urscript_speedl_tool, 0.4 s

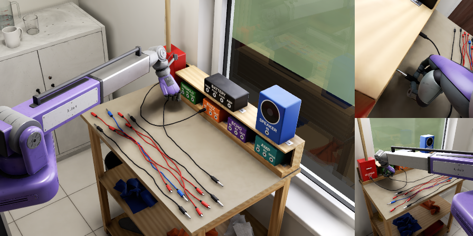R -21 1177 1691, -1 95 30, 54 26 -80, 0, tips 16 35 106, 19 56 103, 7 33 70, -8 28 65, -17 31 57. Base. Camera 2053, 0 61 80, 100 0 0

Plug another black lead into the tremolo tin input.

speedl(in_tool([0.017, -0.002, -0.006, -0.01, 0.02, -0.01]), a=5)
rq_move(255)
set_thumb([0.000, 0.000, 0.000])
set_index([0.000, 0.000, 0.000])
set_middle([0.000, 0.000, 0.000])
set_ring([0.000, 0.000, 0.000])
set_little([0.000, 0.000, 0.000])
set_base([0.000, 0.000, 0.000])
